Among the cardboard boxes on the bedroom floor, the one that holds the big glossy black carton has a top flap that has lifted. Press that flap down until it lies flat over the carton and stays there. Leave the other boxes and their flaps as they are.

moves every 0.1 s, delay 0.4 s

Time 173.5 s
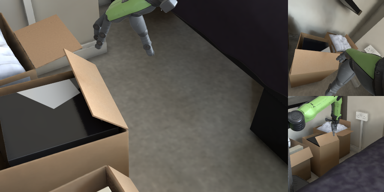C544 R494618410500600500403500523096t515488623i521606624m504606625r487607622e565517390

hold
Rt507504501i500503499m500501500
Rt537527501i501509496m500509499r500504499
Rt558557487i503525486m500522495r499513495
Rt551582467i505530479m500539482r497528485
Rt511588453i505530475m500535479r496531480
Rt486562464i503516485m501522484r496522484
Ri501508491m501509491r498511489
Rt488510496r499504495
Rt492505498
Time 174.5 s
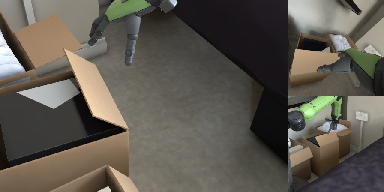C544 R494618410500600500403500523074t574539612i524627613m504630620r486621616e565517390

R502502495500499499500i500503496
R505506488500496498500
R508509480500494497500t498501499
R511512475500492496500t500500499
R511511475500493496500t500500499
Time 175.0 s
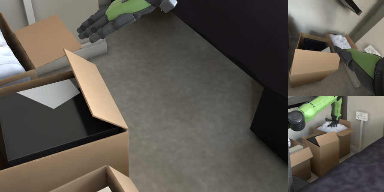C544 R494618410500600500403500523030t559602576i526640601m505653602r483644598e565517390

R509509480500494497500
R505505488500496498500
R502502495
hold
hold
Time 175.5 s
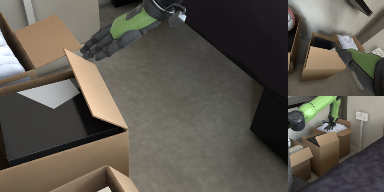C544 R498623400505600500401505513028t556604574i526641600m505653602r483644598e564516389

R500500500
R500502500
R500508500e500508500
R500515500e501516500
R500523500e499522499
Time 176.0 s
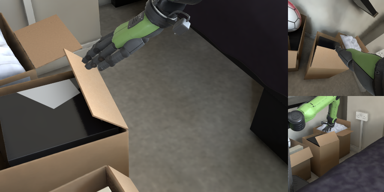C544 R499624397507600500401507509029t556604574i526641600m505653602r483644598e563516389

R499527500e496524498
R499528500e495525498
R499527500e497524499
R499524500e499523500
R500523500m500501500e500523500
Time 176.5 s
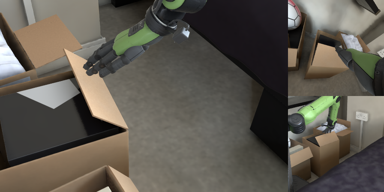C544 R499630397507600500401507509029t556604574i526641600m505653602r483644598e563522389

R500524500e500523500
R500525500m499499502e499523500
R499522500e501522500
R499515500m499499502e503518501
hold
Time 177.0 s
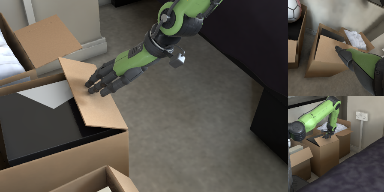C544 R499642397508600501401508510029t556604574i526641600m505653601r483644598e562535388

Ri501502497
hold
Ri501502497
Ri501502496m500497503
R499504499i501502496
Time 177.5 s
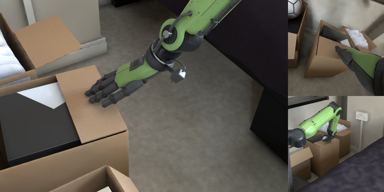C544 R499651397505600501401505509031t556604574i526642599m504656599r483644598e565544389

R498496499499499500500i501502495m500496504
R496486499498498502500m500494506
R493474498497498504500i500501497
R492466496496497506500i500500501m500501500
R493464493495496506500
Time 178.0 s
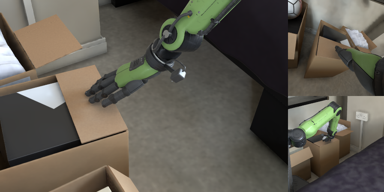C544 R499651397505600501401505509031t556604574i526642599m504656599r483644598e565544389

R494466492495496506500m500502498
R495472492496497504500
R497480494497497503500
R499489496498498501500
hold
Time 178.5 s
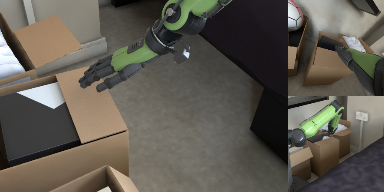C544 R496637395496600495400497504030t556604574i527644596m504653603r483644598e573539391

hold
hold
hold
hold
hold
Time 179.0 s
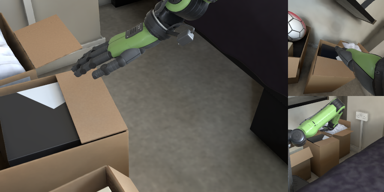C544 R494628392492599490400492500030t556604574i527643597m504653602r483644598e577536391

hold
R500500500
hold
hold
hold
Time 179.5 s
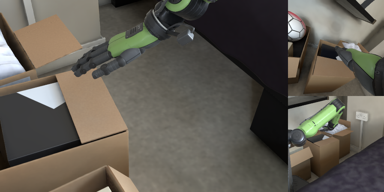C544 R494628392492599490400492501030t556604574i527643597m504653602r483644598e577536391

hold
hold
hold
hold
hold
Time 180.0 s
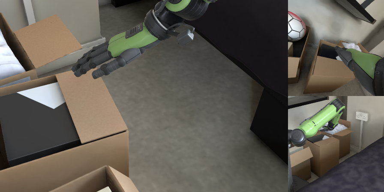C544 R494628392492599490400492501030t556604574i527643597m504653602r483644598e577536391

hold
hold
hold
hold
hold
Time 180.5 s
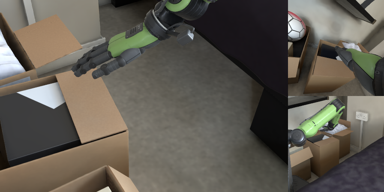C544 R494628392492599490400492501030t556604574i527643597m504653602r483644598e577536391

done
